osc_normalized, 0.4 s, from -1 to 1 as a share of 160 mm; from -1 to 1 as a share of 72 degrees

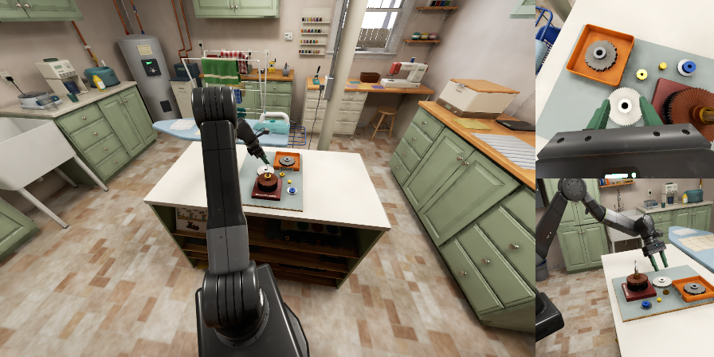R 641 -288 106, -5 -49 -87, -100 9 1, 52. Camera -89 -30 669, 70 -26 -67, -35 -94 0

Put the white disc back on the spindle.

[0.014, -0.005, -0.228, 0.000, -0.001, -0.002, 0.06]
